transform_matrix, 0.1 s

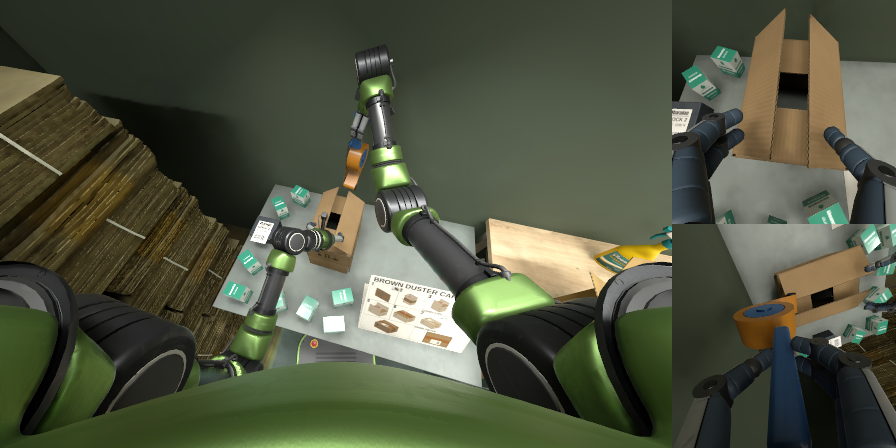R 745 -79 537, -4 17 -98, -88 46 12, 16, tips 0 -17 145, 12 15 146, -12 16 146. L 492 37 310, 63 -11 -77, -26 -96 -8, 85, tips 0 51 146, 12 -50 147, -12 -50 147. Base. Head 0 60. Camera 102 1 1041, 50 0 -87, 0 -100 0
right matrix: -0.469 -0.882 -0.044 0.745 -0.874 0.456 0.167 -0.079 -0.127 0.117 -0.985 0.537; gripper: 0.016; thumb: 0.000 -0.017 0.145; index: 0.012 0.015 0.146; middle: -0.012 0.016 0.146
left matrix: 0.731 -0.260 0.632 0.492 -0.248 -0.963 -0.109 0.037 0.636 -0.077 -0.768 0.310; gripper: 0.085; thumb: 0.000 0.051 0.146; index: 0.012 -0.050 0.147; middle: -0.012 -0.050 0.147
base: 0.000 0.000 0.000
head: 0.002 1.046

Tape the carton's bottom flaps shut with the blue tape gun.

right matrix: -0.288 -0.958 0.000 0.772 -0.940 0.282 0.190 -0.056 -0.181 0.055 -0.982 0.520; gripper: 0.001; thumb: 0.000 0.004 0.135; index: 0.012 -0.003 0.138; middle: -0.012 -0.001 0.139
left matrix: 0.730 -0.260 0.632 0.492 -0.249 -0.962 -0.108 0.037 0.636 -0.079 -0.768 0.310; thumb: 0.000 0.052 0.146; index: 0.012 -0.051 0.147
